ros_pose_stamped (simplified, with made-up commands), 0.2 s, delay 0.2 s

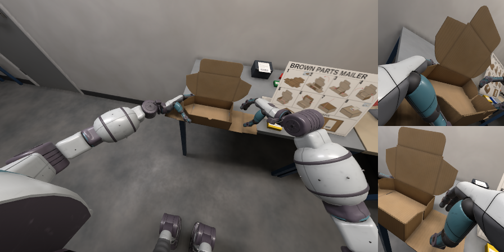R 666 -178 852, 13 40 -91, 96 18 21, 78, tips 22 9 153, 30 107 155, 5 107 155. L 679 99 810, -7 -94 -34, -100 8 -2, 119, tips 22 27 144, 33 -143 145, 7 -139 152. Base. Camera 202 16 1381, 53 13 -84, 23 -97 0
right_pose: {position: {x: 0.6660, y: -0.1779, z: 0.8524}, orientation: {x: -0.608, y: -0.764, z: -0.201, w: 0.076}}
right_gripper: {position: 0.0781}
right_thumb: {thumb_x: 0.0216, thumb_y: 0.0085, thumb_z: 0.1530}
right_index: {index_x: 0.0299, index_y: 0.1072, index_z: 0.1546}
right_middle: {middle_x: 0.0055, middle_y: 0.1069, middle_z: 0.1545}
left_pose: {position: {x: 0.6791, y: 0.0987, z: 0.8098}, orientation: {x: 0.549, y: -0.606, z: 0.397, w: 0.417}}
left_gripper: {position: 0.1190}
left_thumb: {thumb_x: 0.0221, thumb_y: 0.0268, thumb_z: 0.1444}
left_index: {index_x: 0.0325, index_y: -0.1427, index_z: 0.1451}
left_middle: {middle_x: 0.0069, middle_y: -0.1388, middle_z: 0.1522}
base: {forward: 0.0000, left: 0.0000, turn_left: 0.000}

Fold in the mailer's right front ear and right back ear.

right_pose: {position: {x: 0.6365, y: -0.2366, z: 0.8539}, orientation: {x: -0.386, y: -0.903, z: -0.190, w: 0.012}}
right_gripper: {position: 0.0775}
right_thumb: {thumb_x: 0.0214, thumb_y: 0.0093, thumb_z: 0.1532}
right_index: {index_x: 0.0296, index_y: 0.1071, index_z: 0.1544}
right_middle: {middle_x: 0.0055, middle_y: 0.1073, middle_z: 0.1545}
left_pose: {position: {x: 0.6780, y: 0.0977, z: 0.8050}, orientation: {x: 0.552, y: -0.603, z: 0.389, w: 0.425}}
left_thumb: {thumb_x: 0.0210, thumb_y: 0.0141, thumb_z: 0.1484}
left_index: {index_x: 0.0300, index_y: -0.1296, index_z: 0.1502}
left_middle: {middle_x: 0.0060, middle_y: -0.1226, middle_z: 0.1549}
